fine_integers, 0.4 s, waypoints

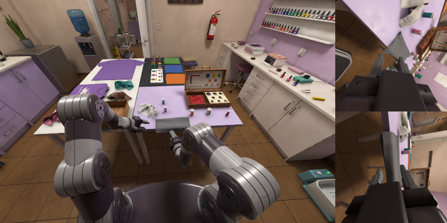R 457 -63 826, 91 21 -35, 34 8 94, 51. L 506 118 895, 44 -54 -72, 47 -54 70, 41. Base. Camera 23 -5 1507, 70 -4 -71, -6 -100 0
45698,-6330,82576,13155,16631,11564,5095,50573,11782,89546,22483,8228,3172,4082,0,0,0

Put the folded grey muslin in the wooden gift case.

46631,-2372,78684,10289,12515,14137,5395,51398,12599,89629,22281,6064,-253,4082,-7,3,0
